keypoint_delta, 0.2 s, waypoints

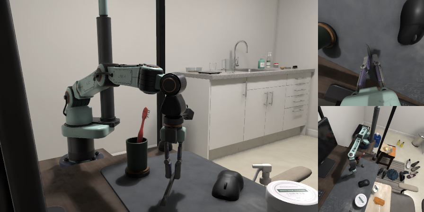R 31 266 583, 0 100 0, 97 0 -22, 8. Camera 326, 0 19 98, 100 1 0

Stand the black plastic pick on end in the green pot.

R438450507595487541573478534
